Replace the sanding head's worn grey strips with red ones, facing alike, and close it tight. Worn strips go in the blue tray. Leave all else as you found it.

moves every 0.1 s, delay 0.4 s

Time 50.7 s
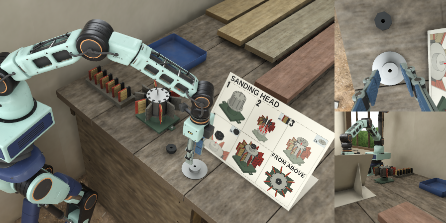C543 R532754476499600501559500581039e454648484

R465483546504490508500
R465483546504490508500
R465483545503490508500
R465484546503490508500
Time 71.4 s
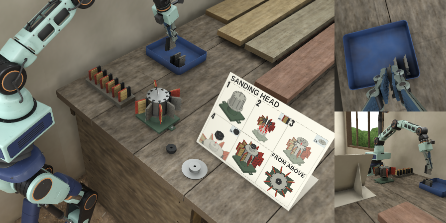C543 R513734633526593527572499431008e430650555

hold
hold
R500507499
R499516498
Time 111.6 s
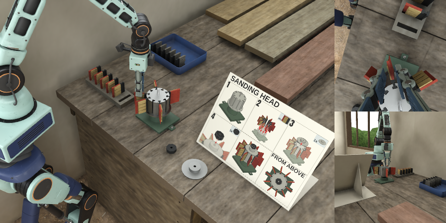C543 R482738541499600501515500599023e417615520

R491503509498549500500
R492504509498550500500
R492505508499549501500
R491505508499550501500e492502515
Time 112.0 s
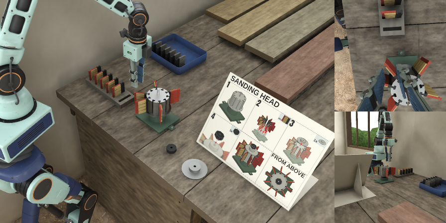C543 R479730543499600501561499579026e410612520

R491505509499550500500e490502516
R491504510499549500500e490502514
R492504508499549500500e491503513
R492504508499550500500e491503514
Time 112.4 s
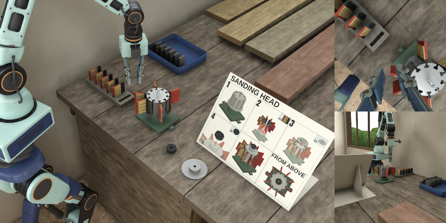C543 R475731547500600501598500518026e407612525

R491505509499550500500e491504515
R491504509499549501500e490505516
R491504509499549501500
R492504509499549500500
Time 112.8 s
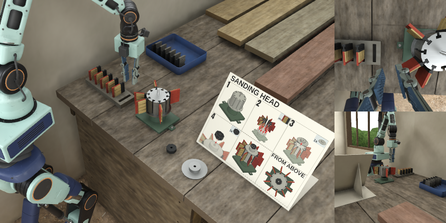C543 R472733551500600500585500447026e403613531

R491505509499550500500
R491505508499549500500
R492505508499548500500e487508519
R492505509500549500500e486510521
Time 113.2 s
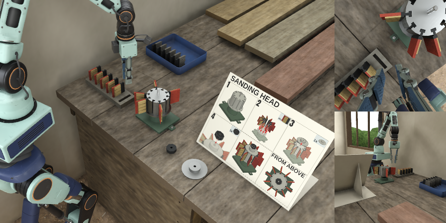C543 R468735555500600500527500404026e399615538

R491504509500550500500
R491504509499550500500
R492504509499549500500
R492505509499549500500
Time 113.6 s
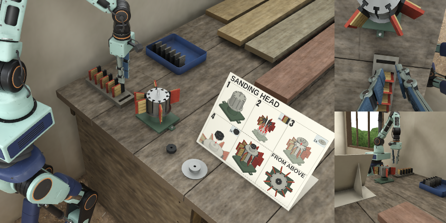C543 R464737558500600499455499411026e393618545

R491505508499549500500e483516521
R491505508500549500500e483518521
R492506508500549500500
R493511508499545500500
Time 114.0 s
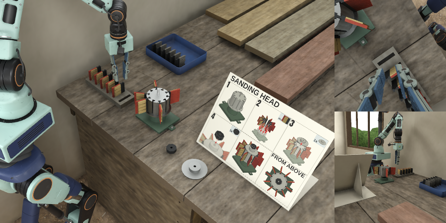C543 R460739562500600500406500465026e387623554

R493516507499539500500
R495517504500524500500
R499515500500510500500
R500510499500503500500
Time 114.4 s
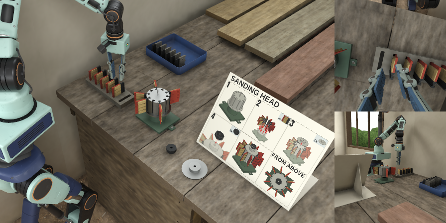C543 R456741566500600500407500536026e380630562

hold
hold
hold
R501507500
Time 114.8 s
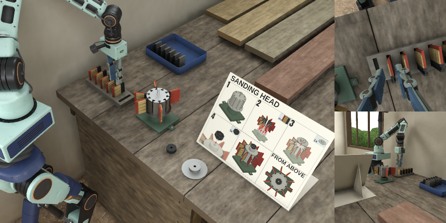C543 R454747568500600500427500569026e378637568

R501515500
R501521500
R500522500500500500474
R500515500
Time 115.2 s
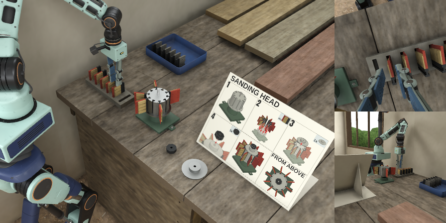C543 R454748568500600500428500569026e378637568

R500507500
R500503500
R500502500
hold
